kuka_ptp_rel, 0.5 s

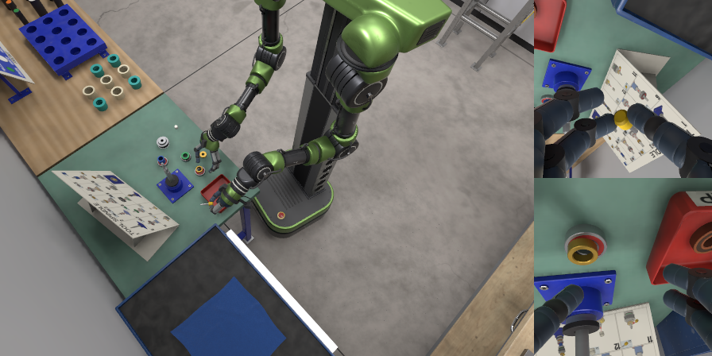R joints -29 -14 96 -42 -63 -56, 462 -75 927, 47 32 -82, -39 91 13, 65, tips 0 -41 145, 12 40 147, -12 41 147. L joints -4 -14 126 -18 -52 -126, 525 182 1131, 51 -27 -82, 75 61 26, 12, tips 0 12 146, 12 -24 147, -12 -11 147. Torso joints 832. Base. Camera 592 595 2257, -23 -33 -92, -86 51 3

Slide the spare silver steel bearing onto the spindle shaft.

R: PTP_REL {A1 7.70, A2 -0.25, A3 -4.43, A4 2.61, A5 11.10, A6 -7.88}
R: GRIP(64.3)
L: PTP_REL {A1 -0.04, A2 -0.01, A3 0.01, A4 -0.05, A5 0.00, A6 0.04}
L: GRIP(0.0)
